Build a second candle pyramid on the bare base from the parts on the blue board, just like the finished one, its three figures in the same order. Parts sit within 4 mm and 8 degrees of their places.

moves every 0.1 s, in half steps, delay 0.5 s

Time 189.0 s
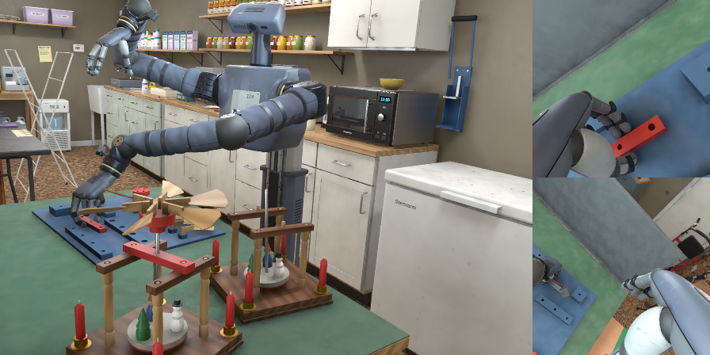C514 R383515603500600500436500424096t515488623i521606624m504606625r487607622l472604602e367506685 L384612544500600500566500575023t515472625i524434625m506433625r490460566l479460559e479547545

Lt501488496i499505498m500504498r500500497l500500497
L500498500t501484495i499507498m500506497
L500482500t501486495r500500497
L502460498t501486496i499508498m500507497r500500497l501499498
L514438491500502500500l501499498e515460477
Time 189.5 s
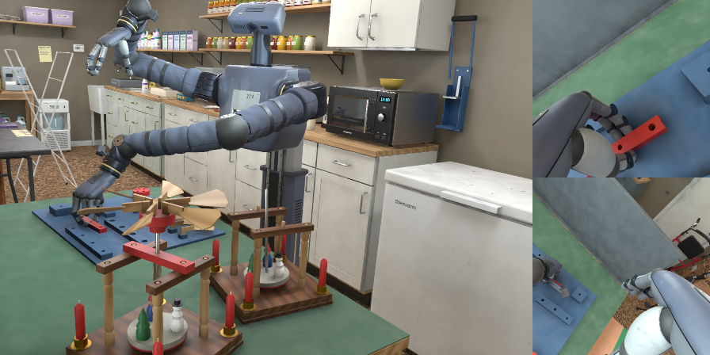C514 R383515603500600500436500424096t515488623i521606624m504606625r487607622l472604602e367506685 L384612544500600500566500575018t515470625i524437626m506437626r490460566l479460559e479547545

L530420482r500500497l501499498
L554412466500504500500t502486496r500500497l500500498
L573414454500506500500
L585420446500508498500r500499497l500500498
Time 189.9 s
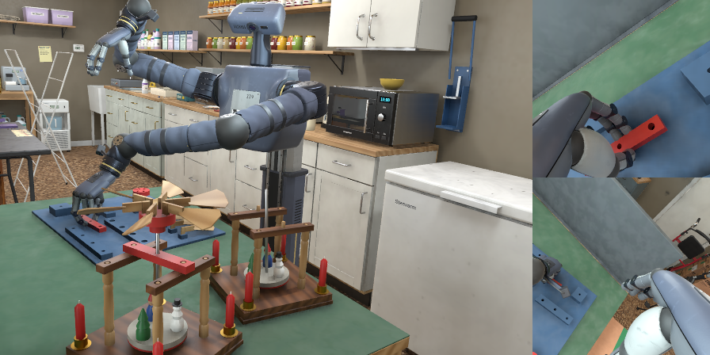C514 R383515603500600500436500424096t515488623i521606624m504606625r487607622l472604602e367506685 L384610544500600500566500575015t515468624i524438626m507437625r490460563l479460557e479545544

L591428444500508498500e600458451
L596434440502508498500e605462459
Re502498502 L597440438502508498500r499499499l500499499e609468468
L599444437500508500500e611476476
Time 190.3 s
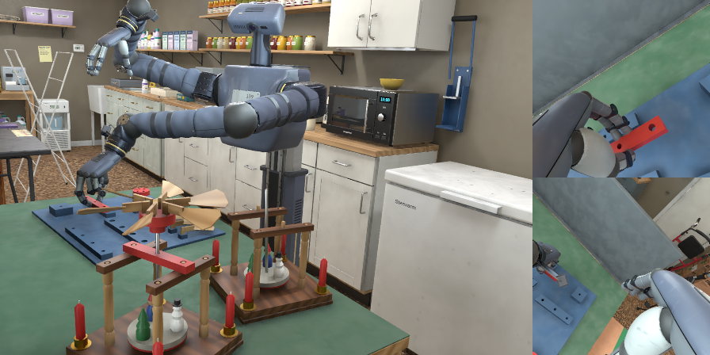C514 R383515603500600500436500424096t515488623i521606624m504606625r487607622l472604602e367506685 L393592538499600499568501573015t515468624i524438626m507438625r490460559l479459554e491535534

L601444435500508500500e607478486
L601444437500508498500r500498499l500500499e608480494
L599446439500508498500e598482502
L597442438500508498500
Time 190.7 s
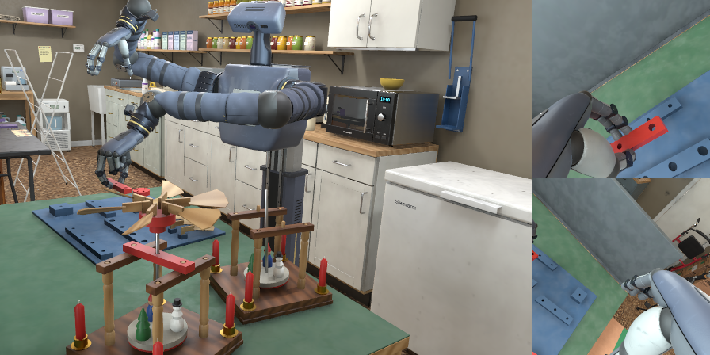C514 R383515603500600500436500424096t515488623i521606624m504606625r487607622l472604602e367506686 L413577526500600500572500569015t515468624i524438626m507438625r490459557l479459552e514527525

L597438438502508498500
L597440438502508500500
L597444438500508500500
L599450437500508500500e565494520
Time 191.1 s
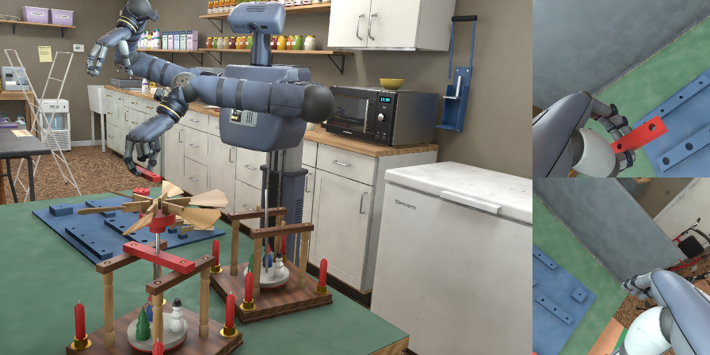C514 R383515603500600500436500424096t515488623i521606624m504606625r487607622l472604602e367506686 L435564511500600499577501564015t515468624i524438626m507438625r490458556l478458551e538522523

L603458436500508498500e559496521
L606472434500510498500e555502522
L606484432500510500500e550502523
L606498432500508500500
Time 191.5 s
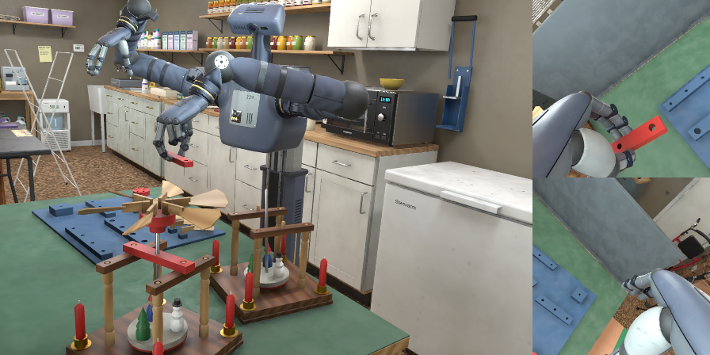C514 R383515603500600500436500424096t515488623i521606624m504606625r487607622l472604602e367506685 L457552498500600500580500559015t515468624i524438626m507438625r490457556l478459551e556521526

L603514436498508500500
L584534448498508498500
L561546462
L531550480500502500500
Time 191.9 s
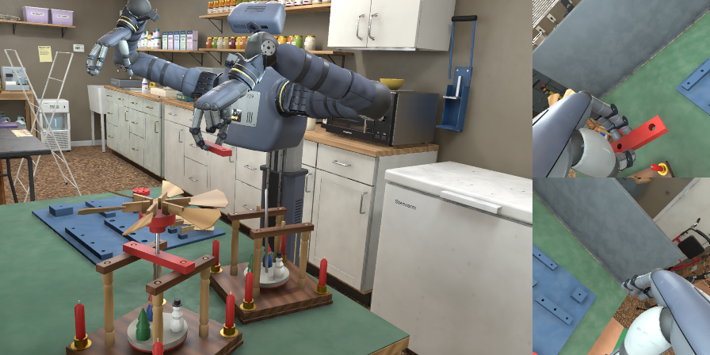C514 R383515603500600500436500424096t515488623i521606624m504606625r487607622l472604602e367506686 L479543483500600500584500554015t515468624i524438626m507438625r490457556l478459551e568521531

L509544494
L502524500
hold
Lt503486495m499507497
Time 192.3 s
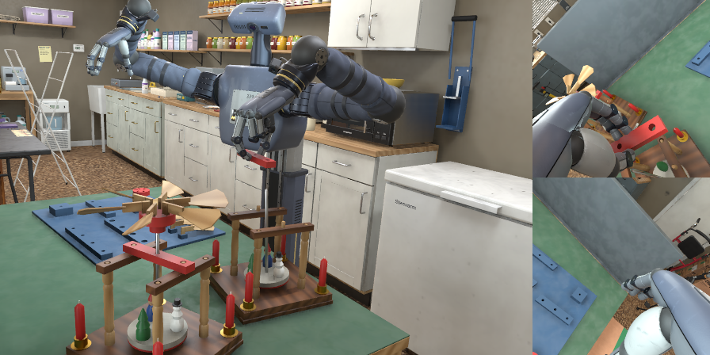C514 R383515603500600500436500424096t515488623i521606624m504606625r487607622l472604602e367506686 L500548470500600500587500549015t515468624i524438626m507438625r490457556l478459551e575524534

L498500500
hold
L500502500500498502500
L502502502502496502500
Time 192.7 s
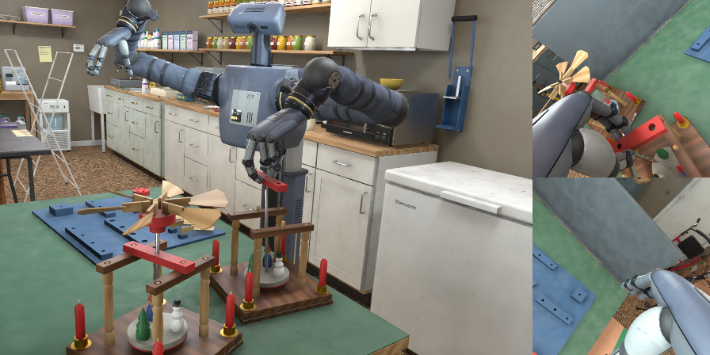C514 R383515603500600500436500424096t515488623i521606624m504606625r487607622l472604602e367506686 L503556468500600500588500548015t515468624i524438626m507438625r490457556l478459551e576526535

L502504502502496502500
L502508500
L500510500
L500510500
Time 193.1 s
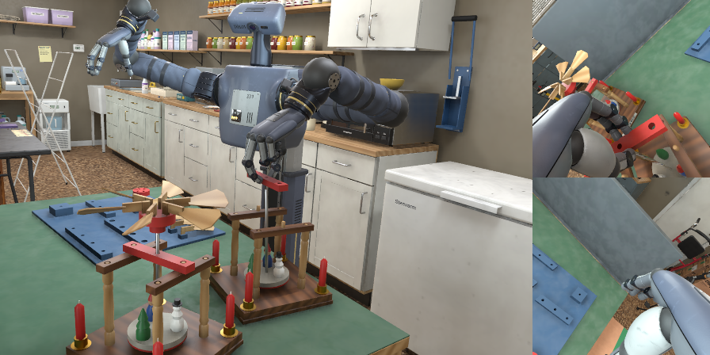C514 R383515603500600500436500424096t515488623i521606624m504606625r487607622l472604602e367506686 L502556468500600500588500548015t516468624i524438626m506438625r490457556l478459551e577526535

L500510500
L500510500
L500510500
L500510500
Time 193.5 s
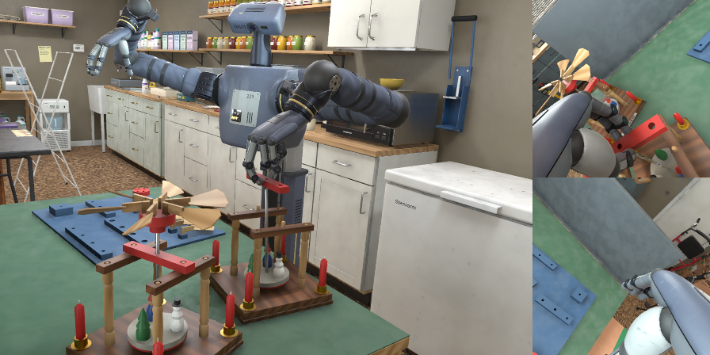C514 R383515603500600500436500424096t515488623i521606624m504606625r487607622l472604602e367506686 L503557469498600500586501550015t516468624i524438626m506438625r490457556l478459551e577526536

L500508500t501486496
L502508500
L502508502
L502508502
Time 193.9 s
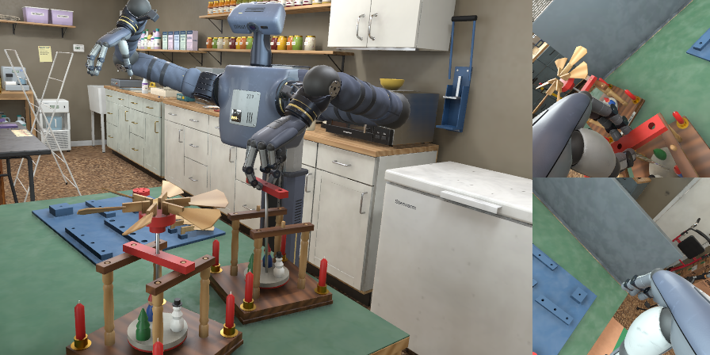C514 R383515603500600500436500424096t515488623i521606624m504606625r487607622l472604602e367506686 L503559468498600500586501550015t516468624i524438626m506438625r490457556l478459551e578527536

L504506503
L504506503
L504508503
L504508503
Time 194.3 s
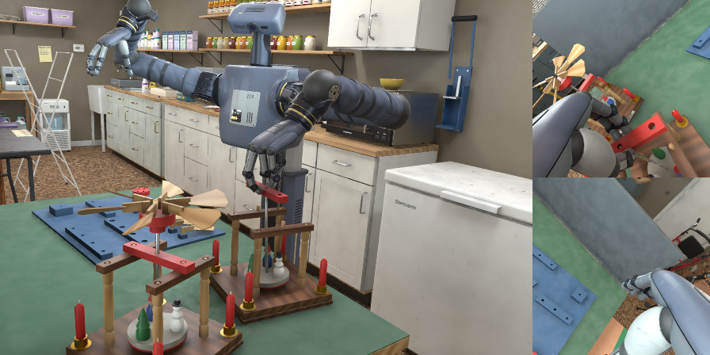C514 R383515603500600500436500424096t515488623i521606624m504606625r487607622l472604602e367506686 L503562468498600500586501550015t516468624i524438626m506438625r490457556l478459551e578527536

L504506501
L504506501
L504508503
L504508503
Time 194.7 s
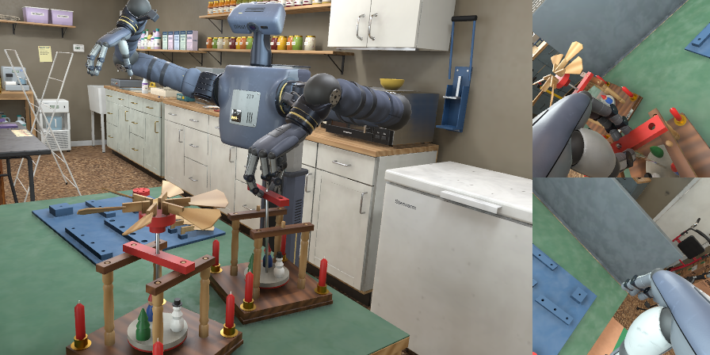C514 R383515603500600500436500424096t515488623i521606624m504606625r487607622l472604602e367506686 L503563469498600500586501550015t516468624i524438626m506438625r490457556l478459551e579527537

L505508503
L504508503
L504508503
L502506500
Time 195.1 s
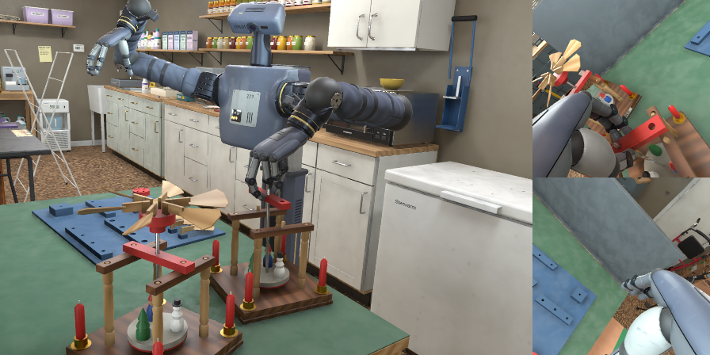C514 R383515603500600500436500424096t515488623i521606624m504606625r487607622l472604602e367506686 L504565469498600500586501550015t516468624i524438626m506438625r490457556l478459551e580528537

L502506500
L500508502
hold
hold
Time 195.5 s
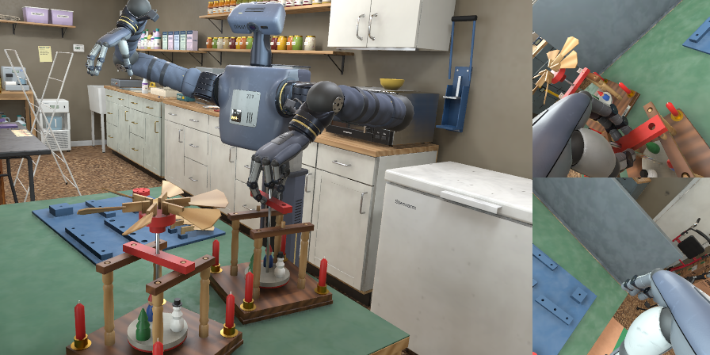C514 R383515603500600500436500424096t515488623i521606624m504606625r487607622l472604602e367506686 L505567470498600500586501550015t516468624i524438626m506438625r490457556l478459551e581528538

hold
hold
L502502498500504502500
L502504498
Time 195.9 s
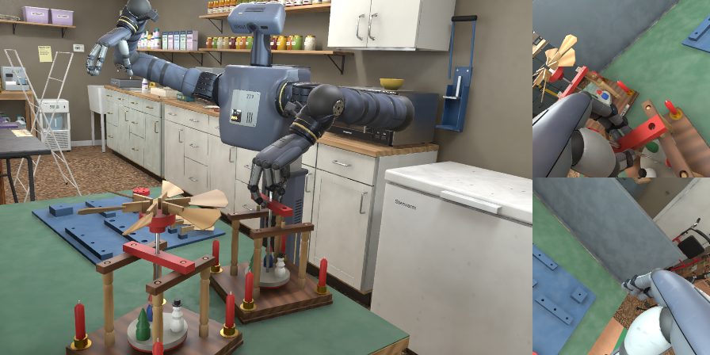C514 R383515603500600500436500424096t515488623i521606624m504606625r487607622l472604602e367506686 L505568470498600500586501550015t516468624i524438626m506438625r490457556l478459551e581528538

L500508500
L500510502
L500510502
L500508500
L500510500t501487497i498509497m499506498
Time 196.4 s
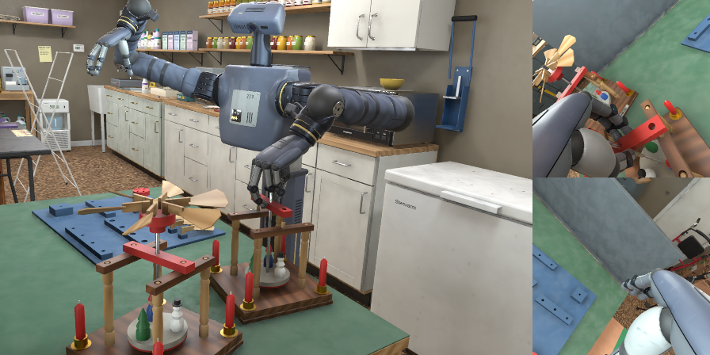C514 R383515603500600500436500424096t515488623i521606624m504606625r487607622l472604602e367506686 L506569470498600500587502549015t516468624i524438626m506438625r490457556l478459551e581528538

L500510500
L500510500
L500510500
L500510500
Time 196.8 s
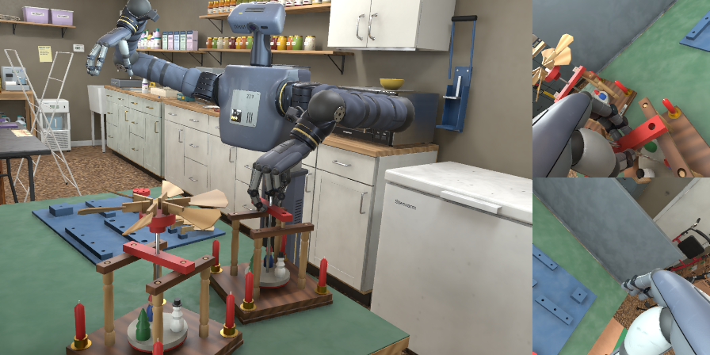C514 R383515603500600500436500424096t515488623i521606624m504606625r487607622l472604602e367506686 L505571470497600500587502549015t516468624i524438626m506438625r490457556l478459551e581529538

L500508500
hold
hold
Lt501493498i500504499m500503499
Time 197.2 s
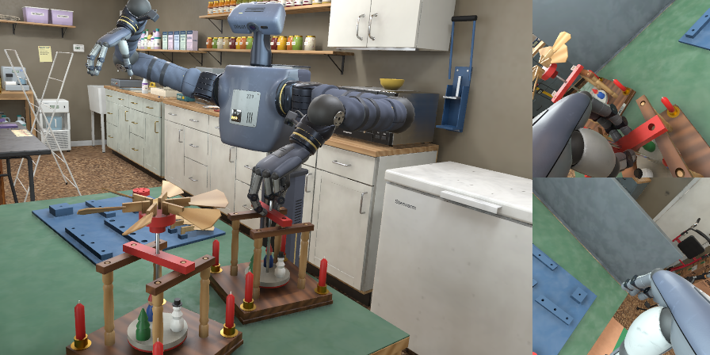C514 R383515603500600500436500424096t515488623i521606624m504606625r487607622l472604602e367506686 L505573470497600500587502549015t515469625i524439625m505438625r490457556l478459551e581529538

Lt501500500i500501500m500501500
Lt500502500i500498500m500498500
Lt500503500i500497500m500497500
Lt500503500i500496500m500496500
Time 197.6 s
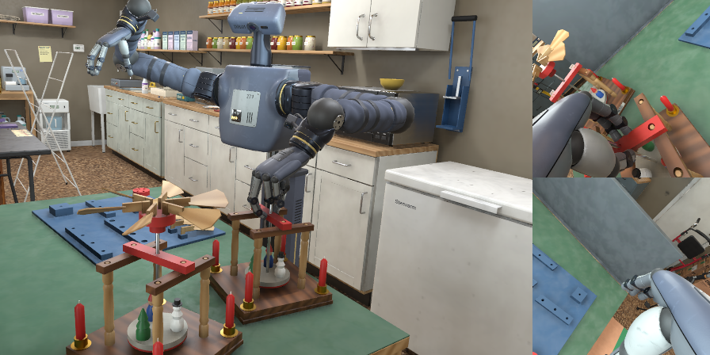C514 R383515603500600500436500424096t515488623i521606624m504606625r487607622l472604602e367506686 L505574470497600500587502549015t515469625i524439625m505438625r490457556l478459551e581529538

Lt500507500i500493500m500493500r500501502l500501501
Lt500505500r500503503l501503503
Lr500501505l501502505
Lm501499500r500501503
Lr500499505
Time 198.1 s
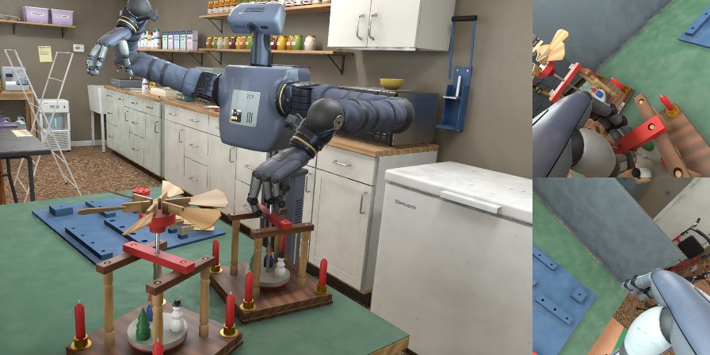C514 R383515603500600500436500424096t515488623i521606624m504606625r487607622l472604602e367506686 L505575470497600500587502549020t515472625i524436626m506436625r490457556l478459551e581529538

L500490500r500501505l500499503
L502472500r500501505
L502454500l500500503
L502440500
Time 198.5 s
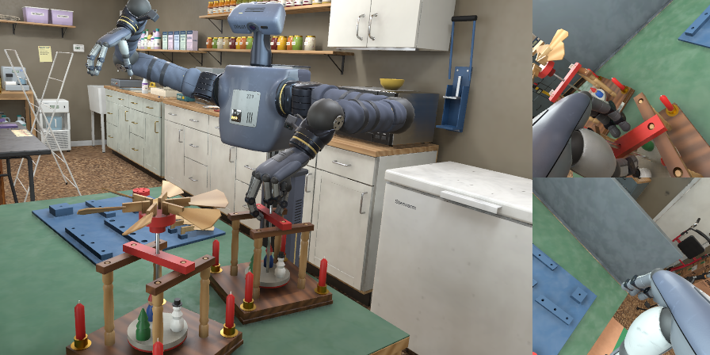C514 R383515603500600500436500424096t515488623i521606624m504606625r487607622l472604602e367506686 L505575470497600500587502549032t515477625i524430626m506430625r490459560l479461555e581529538

L500434502
L500434502e491484496
L491436514502502500500t500503500i500497500m500497500e493482496
L476438536502504500500
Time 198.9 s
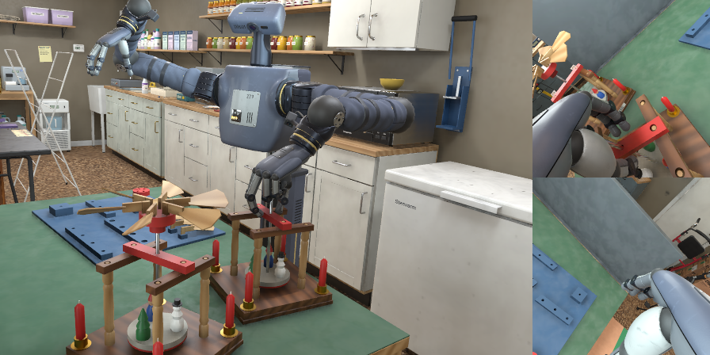C514 R383515603500600500436500424096t515488623i521606624m504606625r487607622l472604602e367506686 L506570470497600500587502549032t515477625i524430626m507430625r490460565l478460558e581529538

L457448560500506500500t500507500i500493500m500493500
L438460583500508500500t500506500i500494500m500493500
L429476595500510498500t500506500i500494500m500494500
L424490601500510498500t500507500i500493500m500493500
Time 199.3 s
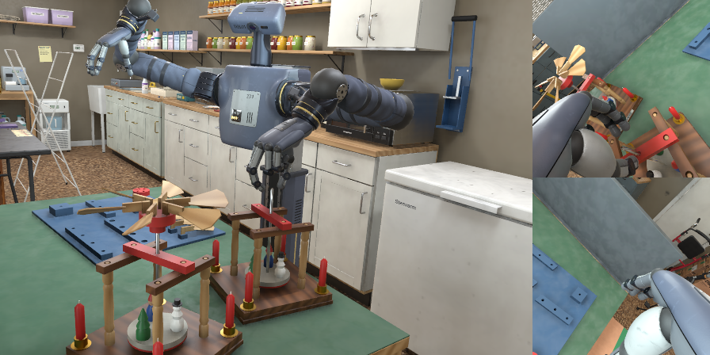C514 R383515603500600500436500424096t515488623i521606624m504606625r487607622l472604602e367506686 L506556470497600500587502549032t515477625i524430626m507430625r490460566l478461559e580526538

L424500601500510500500
L424508599500510500500t500508500i500493500m500493500e480492488
L424518599502510500500e475488484
L426524599502510500500t500506500i500494500m500494500e465492480
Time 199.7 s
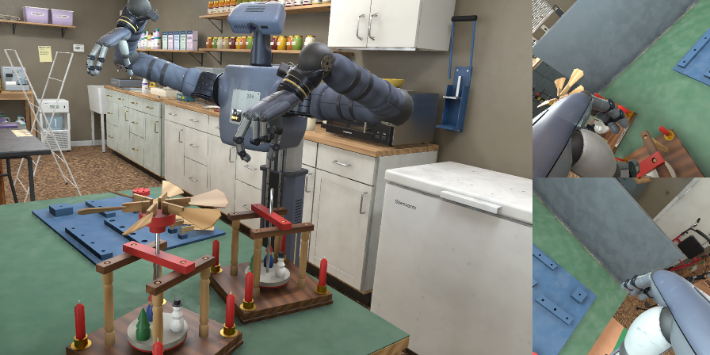C514 R383515603500600500436500424096t515488623i521606624m504606625r487607622l472604602e367506686 L495546485497600501590502544046t515484625i524423626m507422625r490460566l478461559e579524537

L427532597500510500500t500504500
L427538595500510500500
L427540595500510500500
L427540595500510500500
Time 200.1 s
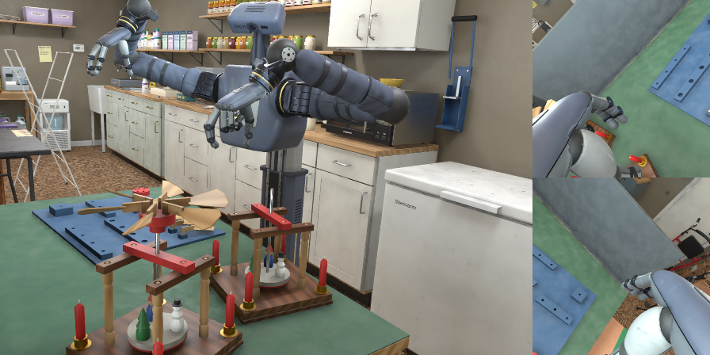C514 R383515603500600500436500424096t515488623i521606624m504606625r487607622l472604602e367506686 L478547508498600500593502537061t515491625i524415626m507415625r490460566l478461559e574523534

L427538597500508500500
L427534597500508500500e403500476
L427532597500510500500e391498483
L427532597500510500500e386498490
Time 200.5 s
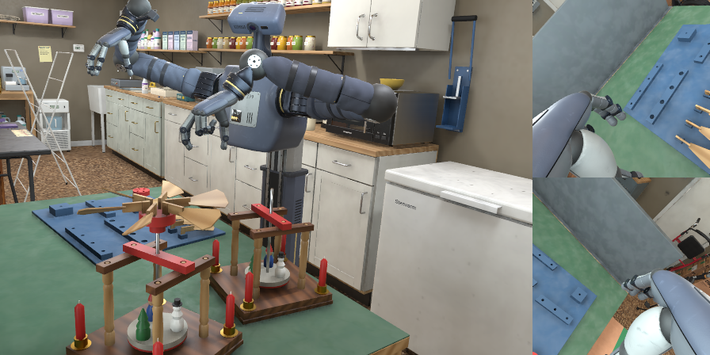C514 R383515603500600500436500424096t515488623i521606624m504606625r487607622l472604602e367506686 L462554529499600500595501530070t515496625i524411626m507411625r490460566l478461559e562522528

L427530597500510500500
L427530597500510500500
L427536597500510500500
L427538595500508500500
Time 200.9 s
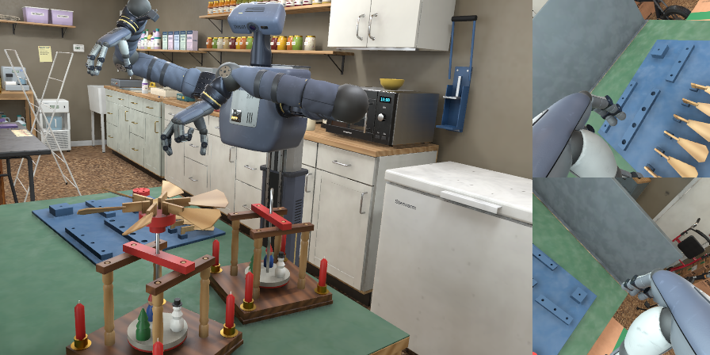C514 R383515603500600500436500424096t515488623i521606624m504606625r487607622l472604602e367506686 L446562551499600500597501523071t515496625i524410626m507410625r490460566l478461559e540523523

L429542594500508502500e386520537
L432548592500510502500e394520547
L432554590500510500500
L435562587500508500500
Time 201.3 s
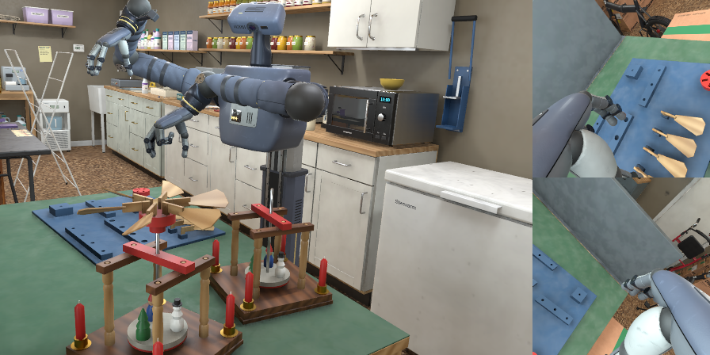C514 R383515603500600500436500424096t515488623i521606624m504606625r487607622l472604602e367506685 L429569573500600500599500516071t515496625i524410626m507410625r490460566l478461559e513525525

L441570576500506502500
L455578560502506502500
L472572537e471542533
L489558514500502502500
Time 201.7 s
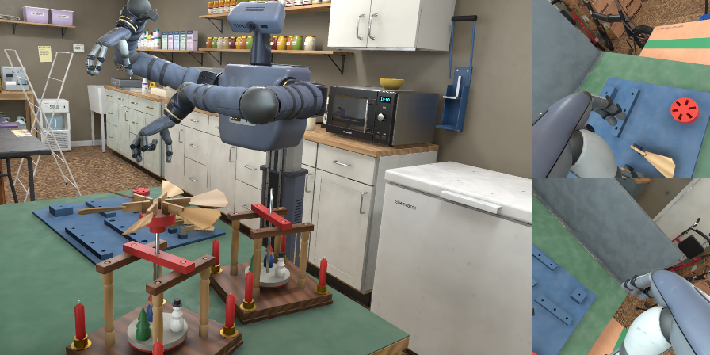C514 R383515603500600500436500424096t515488623i521606624m504606625r487607622l472604602e367506686 L414580593500600500600500509071t515496625i524410626m507410625r490460566l478461559e488530535

L498536500
L500516498
hold
hold
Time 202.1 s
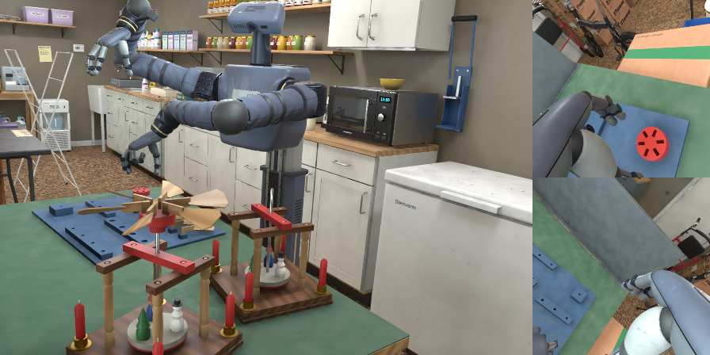C514 R383515603500600500436500424096t515488623i521606624m504606625r487607622l472604602e367506686 L402595609501600500600499504071t515496625i524410626m507410625r490460566l478461559e476540546

hold
hold
hold
L502498498
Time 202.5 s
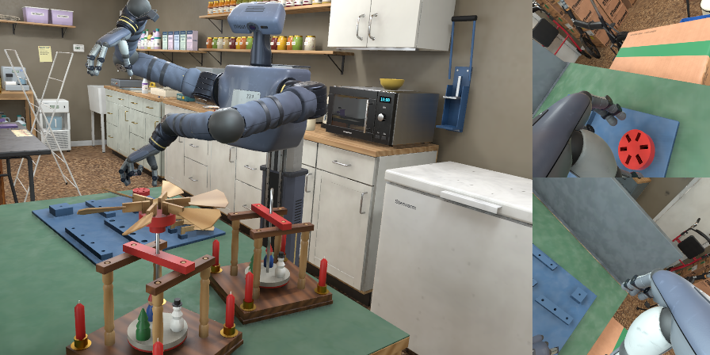C514 R383515603500600500436500424096t515488623i521606624m504606625r487607622l472604602e367506686 L401602610500600500600500503071t515496625i524410626m507410625r490460566l478461559e476543547

hold
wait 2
L500516500
L500532500
L502536500
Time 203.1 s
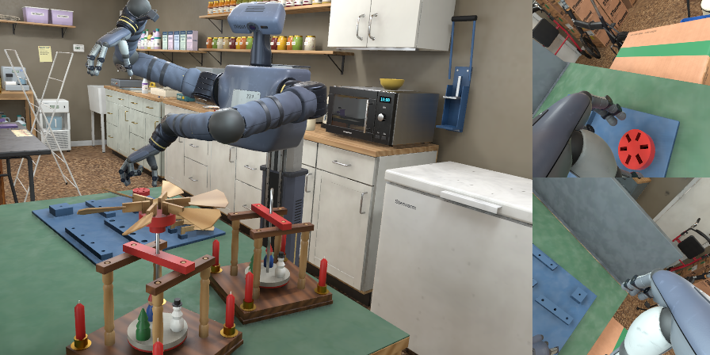C514 R383515603500600500436500424096t515488623i521606624m504606625r487607622l472604602e367506686 L401602610500600500600500504071t515496625i524410626m507410625r490460566l478461559e476543547

L502530500t500498500i500503500m500504500
L502518500t500497500i500504500m500505500
Lm500505500
Lt500497500i500504500m500505500
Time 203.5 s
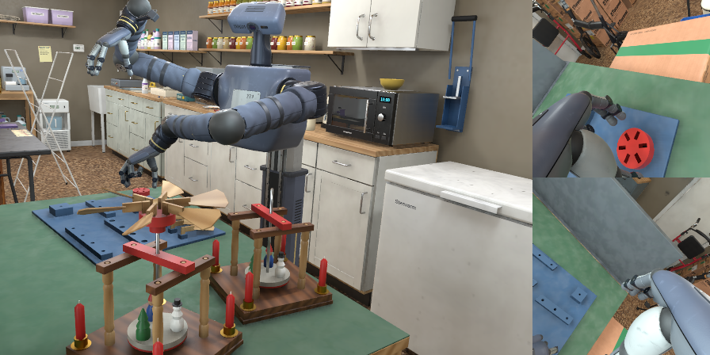C514 R383515603500600500436500424096t515488623i521606624m504606625r487607622l472604602e367506686 L401605610500600500600500504071t515496625i524410626m507410625r490460566l478461559e476545548

Lt500497500i500504500m500505500
Li500504500m500505500
Lt500497500i500504500m500505500
Lt500497500i500505500m500505500
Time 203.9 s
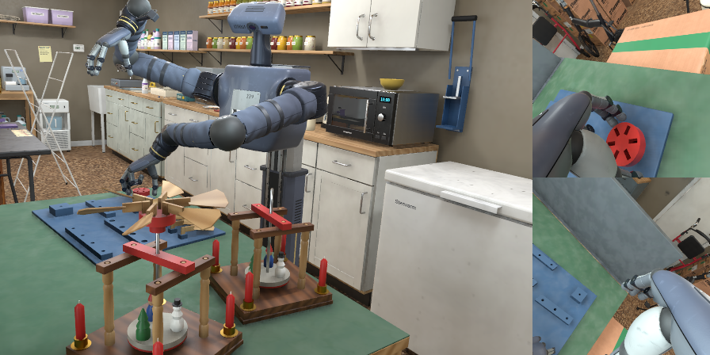C514 R383515603500600500436500424096t515488623i521606624m504606625r487607622l472604602e367506686 L401609610500600500600500504065t515494625i524414626m507415625r490460566l478461559e476548548

Lt500497500i500505500m500505500
Lt500497500i500505500m500505500
Lt500501500i500506500m499500500
Li500506500m500499500
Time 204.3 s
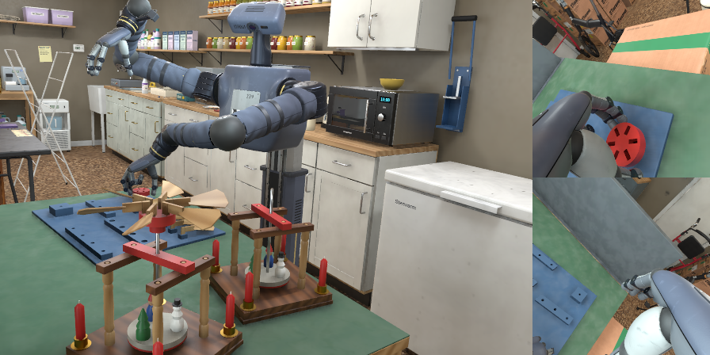C514 R383515603500600500436500424096t515488623i521606624m504606625r487607622l472604602e367506686 L401609610500600500600500504057t515491625i524418626m507421625r490460566l478461559e476548548

Lt500500499i500501500m500501500
Lt501492499i500502499m500504499r500500499
Lt501486499i499504499m500507499r500500497l501500498
Lt501484499i499507499m500507498
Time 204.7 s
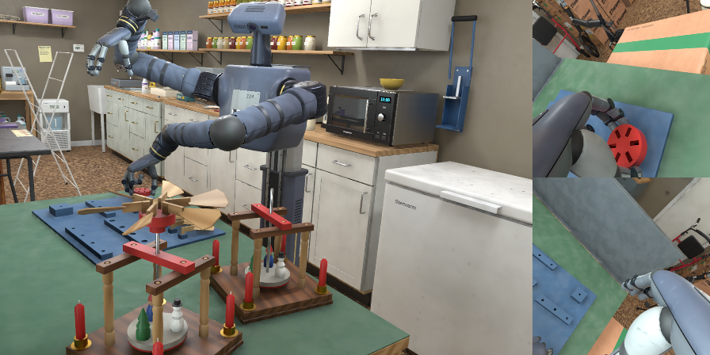C514 R383515603500600500436500424096t515488623i521606624m504606625r487607622l472604602e367506686 L401609610500600500600500504050t515490625i524424626m506424626r490460566l478461559e476548548

L500498500i499507499r500500497l501499497
L500482500t501484499i499509499m500509498r500500497
L500462498r500500497l501500498e497472493
L509442488t500484498r500500497l500500498e506458483
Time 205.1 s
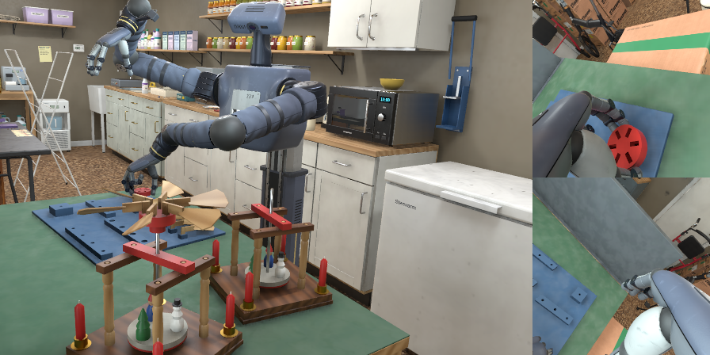C514 R383515603500600500436500424096t515488623i521606624m504606625r487607622l472604602e367506686 L401609610500600500600500504048t515489624i524425625m506425625r490460565l478461559e476548548

L519426475e518454473
L536420454500502498500r500499497l500500498e542446454
L551420433
L560426421500504500500t501484498r500499498l500499498
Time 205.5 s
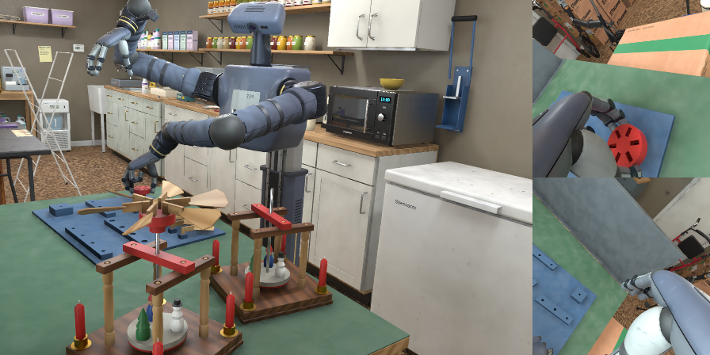C514 R383515603500600500436500424096t515488623i521606624m504606625r487607622l472604602e367506686 L401605610500600500600500504047t515488625i524426626m506426625r490460561l479460556e476545547

L565436415
Re500500500 L567444412500504498500r499499498l500499498e607460449
L568448410500504498500e613464456
L569452406500504498500e620470466
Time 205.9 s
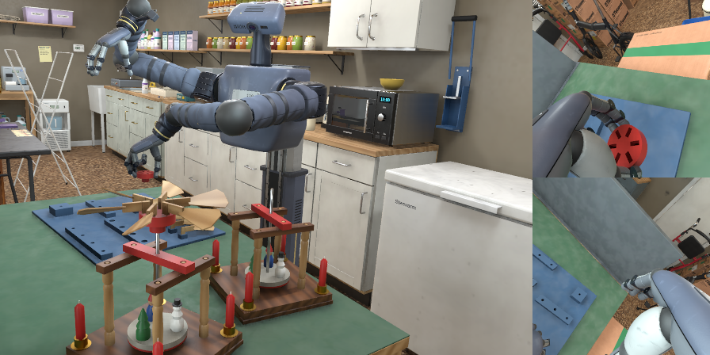C514 R383515603500600500436500424096t515488623i521606624m504606625r487607622l472604602e367506686 L408588600500600500600500503047t515488624i524426626m506426625r490459558l479460553e485534538

L571456405r500498499l500499499
L571458406500504500500
L571460406500504500500
L571462406500504498500
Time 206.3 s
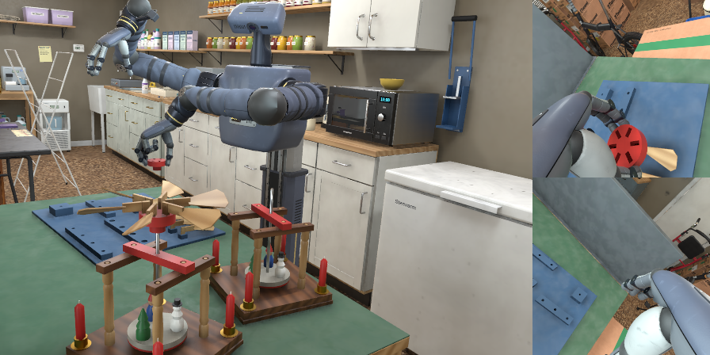C514 R383515603500600500436500424096t515488623i521606624m504606625r487607622l472604602e367506686 L423575581500600500600500500047t515488624i524426626m506426625r490458556l478459551e508526526

L569460404500504498500e604492512
L569458406e590492517
L568454408500504500500e577494520
L568452408
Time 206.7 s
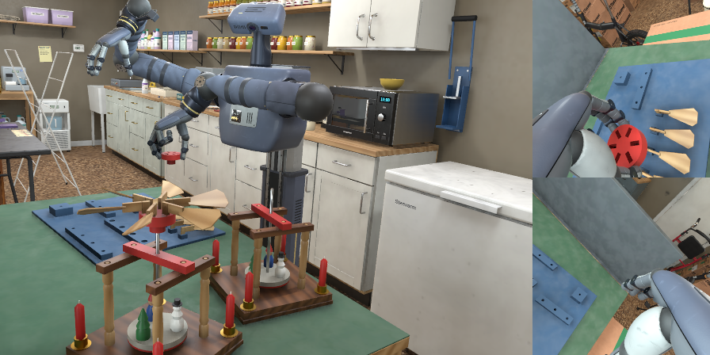C514 R383515603500600500436500424096t515488623i521606624m504606625r487607622l472604602e367506686 L439566560499600500600501497047t515488624i524426626m506426625r490457555l478458551e535523523

L568452408500504498500
L568454408500504498500
L568454408
L570458408498504500500
